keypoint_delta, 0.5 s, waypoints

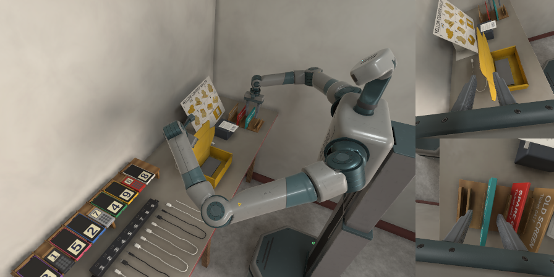R 335 1017 1486, 0 100 0, -89 0 46, 60. L -68 788 924, 18 73 66, 87 20 -45, 40. Base. Camera 1096, 1 64 77, 100 -2 0

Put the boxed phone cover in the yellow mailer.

R499499498499501500499501500 L500500500 B500500500
